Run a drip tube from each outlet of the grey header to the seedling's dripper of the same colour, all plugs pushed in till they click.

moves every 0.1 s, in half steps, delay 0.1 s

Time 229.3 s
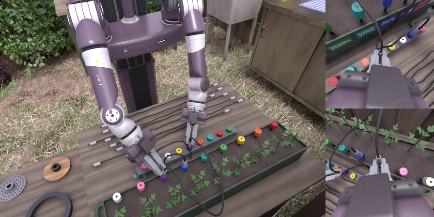C545 R491644323555574461442500418011e443551391 L517662359482573434404500527011e520563437

hold
hold
hold
hold
R499500501495500494500
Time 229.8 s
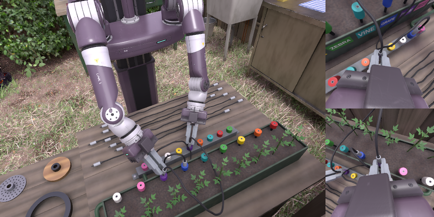C545 R491644323555574461442500418011e443550391 L517662359482573434404500527011e520563437

R497500503489500488500
R497500503488500484500
R498502504488500484500
R498502504487500485500
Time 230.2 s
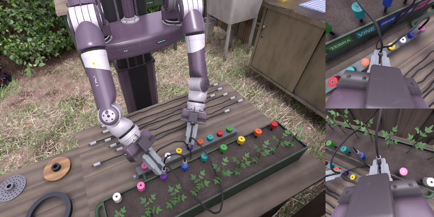C545 R491644323561566457442500418011e440556395 L517662359482573434404500527011e520563437

R497500503488500487500
R499500501492500491500
hold
hold
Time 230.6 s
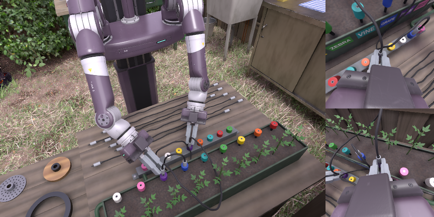C545 R490645323566558452442498418011e439560396 L517662359482573434404500527011e520563437

R500498503
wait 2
R500500503
R501504504
R500506503
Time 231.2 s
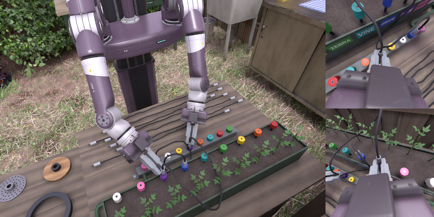C545 R490645323566558452442498418011e439561397 L517662359482573434404500527011e520563437

R500508503
R500512503
R500516503
R500514503
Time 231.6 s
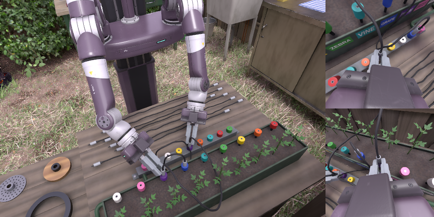C545 R490647323566557452442498418011e439563396 L517662359482573434404500527011e520563437

hold
R500510503504500502500
hold
hold
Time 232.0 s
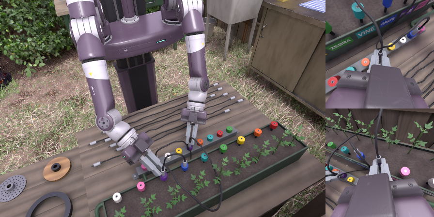C545 R490647323567557452442499418011e439563396 L517662359482573434404500527011e520563437

R500514503
R500518503
R500520503
R500524503
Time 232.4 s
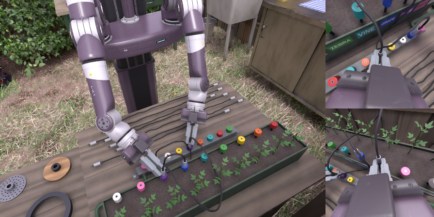C545 R491647323567556452443499418011e439564396 L517662359482572433404500526011e520564436

R500524503
R498526504
hold
hold
